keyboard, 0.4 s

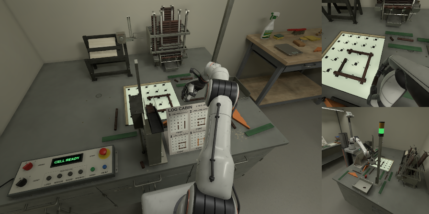R 160 755 764, -42 78 -47, -14 46 88, 18, tips 26 40 154, 24 94 156, 9 64 89, -14 61 80, -31 60 72. Base. Head -12 47. Camera 1642, 0 73 68, 100 0 0

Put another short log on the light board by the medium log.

> a68 f11 w10 i15 q28 x15
